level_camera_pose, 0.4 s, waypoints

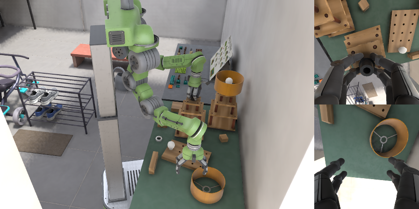R 169 1000 853, 0 100 0, 100 0 -3, 104, tips 18 -60 147, 18 60 147, -18 60 146, -18 -60 147. L 235 951 1382, 0 100 0, -49 0 -87, 13, tips 20 14 146, 18 -15 146, -18 -15 146, -18 16 146. Base. Camera 1228, 1 59 81, 100 -1 0
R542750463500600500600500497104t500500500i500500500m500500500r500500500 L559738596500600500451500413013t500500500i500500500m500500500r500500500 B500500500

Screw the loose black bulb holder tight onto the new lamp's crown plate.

R542750463500600500600500497105t500499500m500500501 L559737595500600500453500412020t499505500i500496500m500495500r500505500
